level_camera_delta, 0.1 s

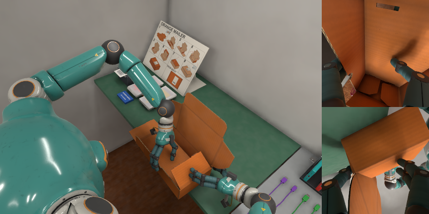R 179 754 429, -63 34 70, -77 -38 -51, 98, tips 0 -58 145, 12 58 147, -12 57 147. L 35 807 495, 1 89 -46, 73 30 61, 81, tips 0 44 144, 12 -53 147, -12 -55 146. Base. Camera 840, 2 70 71, 100 -2 0

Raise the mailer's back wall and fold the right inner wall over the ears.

R491509504497512489485t500505501i500498501m500500500 L496512498501502501505t500507501i500501500m500502501 B500500500
